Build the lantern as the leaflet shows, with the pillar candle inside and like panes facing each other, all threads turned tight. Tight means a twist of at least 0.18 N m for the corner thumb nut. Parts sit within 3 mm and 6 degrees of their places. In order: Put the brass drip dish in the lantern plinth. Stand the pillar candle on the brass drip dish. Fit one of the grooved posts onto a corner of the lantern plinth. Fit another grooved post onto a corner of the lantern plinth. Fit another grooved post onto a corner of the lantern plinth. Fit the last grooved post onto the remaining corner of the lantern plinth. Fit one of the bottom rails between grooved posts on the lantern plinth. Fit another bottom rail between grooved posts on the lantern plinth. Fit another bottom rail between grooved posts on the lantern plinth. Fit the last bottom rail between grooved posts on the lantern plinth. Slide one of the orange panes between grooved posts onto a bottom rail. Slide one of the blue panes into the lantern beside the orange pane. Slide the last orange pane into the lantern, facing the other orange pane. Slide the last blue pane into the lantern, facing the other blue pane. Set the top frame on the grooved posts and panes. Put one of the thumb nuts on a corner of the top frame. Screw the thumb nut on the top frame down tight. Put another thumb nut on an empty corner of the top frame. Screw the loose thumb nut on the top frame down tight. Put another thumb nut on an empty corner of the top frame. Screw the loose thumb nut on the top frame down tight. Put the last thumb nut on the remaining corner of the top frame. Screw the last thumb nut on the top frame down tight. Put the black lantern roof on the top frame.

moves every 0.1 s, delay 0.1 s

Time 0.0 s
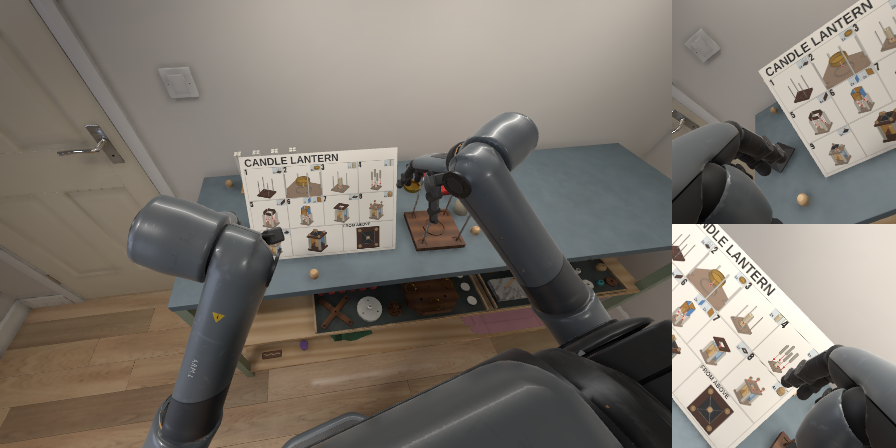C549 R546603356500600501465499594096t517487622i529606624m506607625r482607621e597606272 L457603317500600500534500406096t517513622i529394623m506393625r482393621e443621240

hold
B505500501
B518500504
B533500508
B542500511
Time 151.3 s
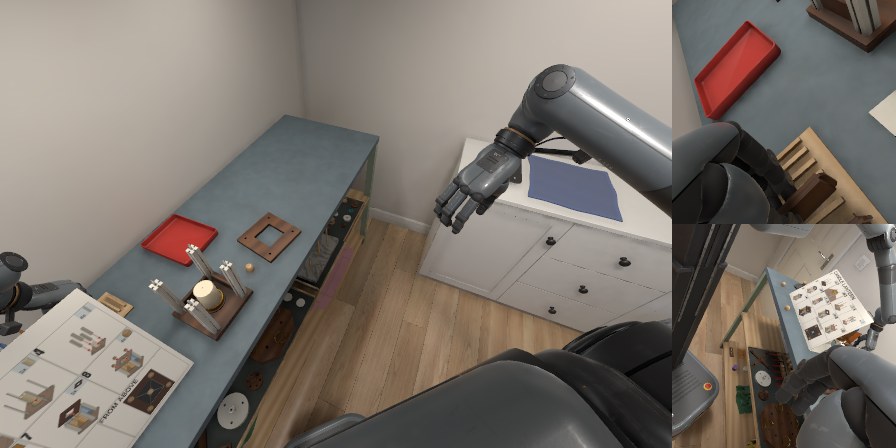C549 R567600340500600500413500450064t517506624i527587625m506587625r484587621e620562276 L339664314480596479463473411005t517464623i524442624m506443624r487445621e380557250

L511486514502512499500t502480493i499513495m500506497r500504498
L519475524502516499500t503472488i499518492m500508496r500505498
L527465531503519499500
L532459533503521498500i498519492m500508497
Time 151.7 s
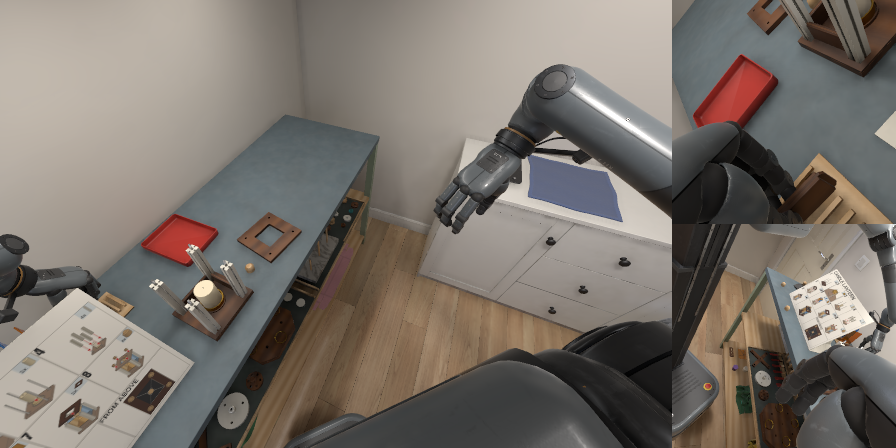C549 R567600340500600500413500450064t517506624i527587625m506587625r484587621e620562276 L347654324477597488443477421003t517463622i524442624m506444624r487446621e380553251

L535457531502522498500e504482510
L538456526502524497500m500508496e505480510
L540457521502526496500
L545460512502528496500
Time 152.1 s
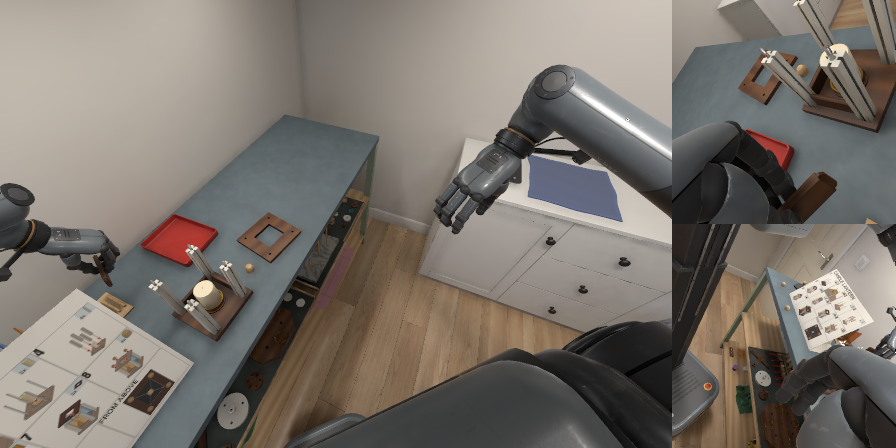C549 R567600340500600500413500450064t517506624i527587625m506587625r484587621e620562276 L363635337479598499417482447003t517463623i524443625m506444624r487446621e381546254

L550464503502529496500
L553471493501530495500e500484495
L557480486501530495500
L559490482500528495500
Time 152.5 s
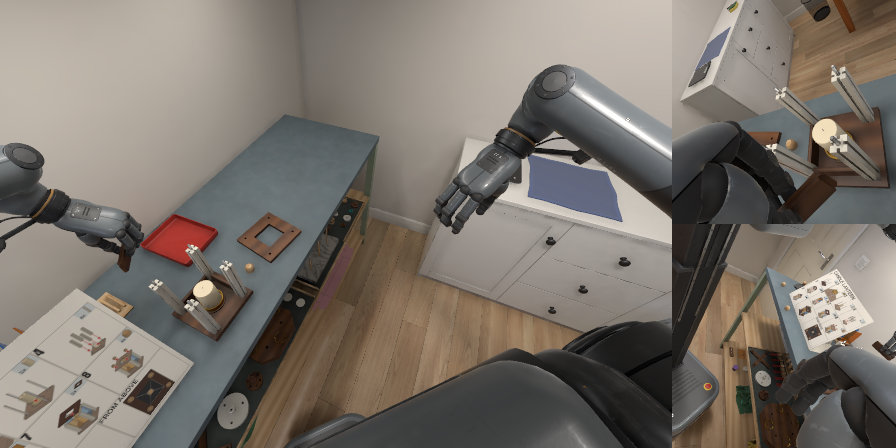C549 R567600340500600500413500450064t517506624i527587625m506587625r484587621e620562276 L387622335487599510401489488003t517463623i524443625m506444624r487446621e381539252

L559497479499527495500
L559504479499525495500e502498504
L558509480499524496500e504500509
L552511484499522496500e506504513
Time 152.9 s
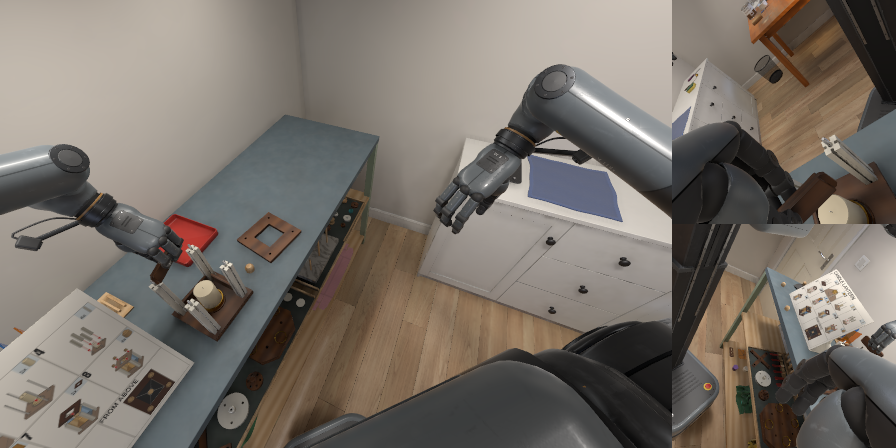C549 R567600340500600500413500450064t517506624i527587625m506587625r484587621e620562276 L411623328497599513403494523003t517463623i524443625m506444624r487446621e381538252

L544511488498519497500
L530508493498514498500
L516505496499510498500
L506502498499506498500
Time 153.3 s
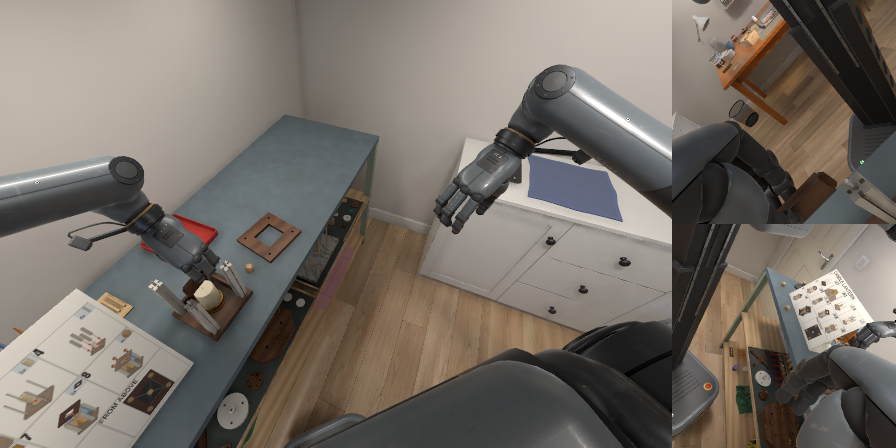C549 R566600340500600500413500450064t517506624i527587625m506587625r484587621e620562276 L427627323503599511412498547003t517463623i524443625m506444624r487446621e384540257

hold
hold
hold
L499507501500500501500
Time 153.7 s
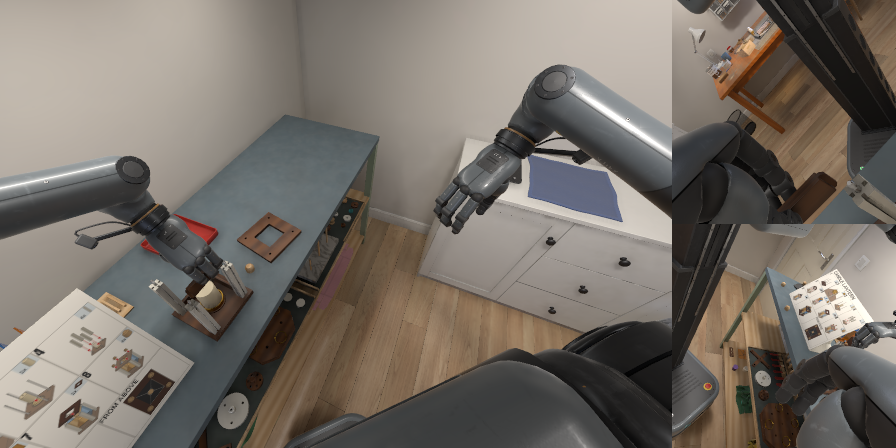C549 R567600340500600500413500450064t517506624i527587625m506587625r484587621e620562276 L428627323505599510414499551003t517463623i524443625m506444624r487446621e385541259

L497513501500501502500
L498514501
L499512501501500501500
L499508500
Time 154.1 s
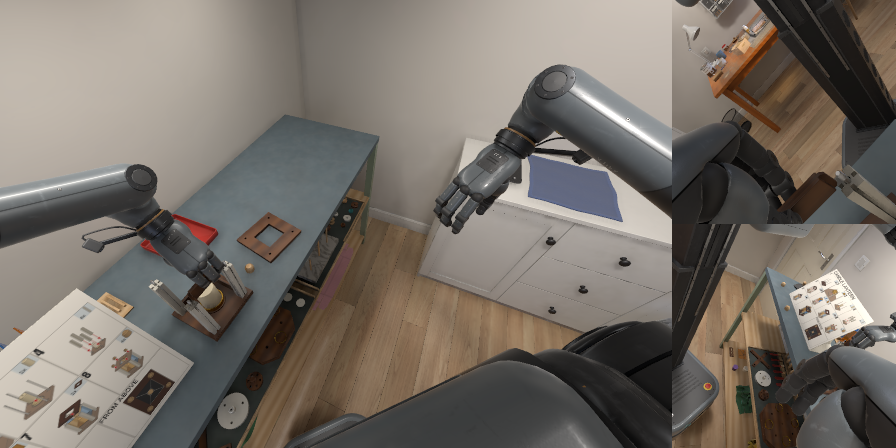C549 R567600340500600500413500450064t517506624i527587625m506587625r484587621e620562276 L427633323503599510414497551003t517463623i524443625m506444624r487446621e385544260

L500505499
Le501498501
hold
hold
